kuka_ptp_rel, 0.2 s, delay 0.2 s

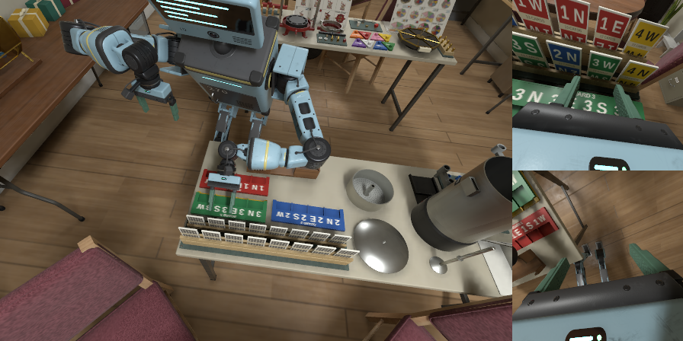R joints 150 39 -88 117 -63 97 -99, 409 -140 242, 0 0 -100, 0 -100 0, 110. L joints 107 36 -90 116 13 -90 93, 614 164 69, 85 17 -50, 19 -98 0, 62. Torso joints 294. Base. Camera 923 343 833, -55 -12 -83, -30 95 6

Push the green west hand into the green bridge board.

R: PTP_REL {A1 -0.02, A2 -0.05, A3 -0.02, A4 -0.07, A5 -0.02, A6 0.00, A7 -0.03}
L: PTP_REL {A1 -0.62, A2 -0.62, A3 0.09, A4 -3.31, A5 -0.54, A6 2.64, A7 -0.56}
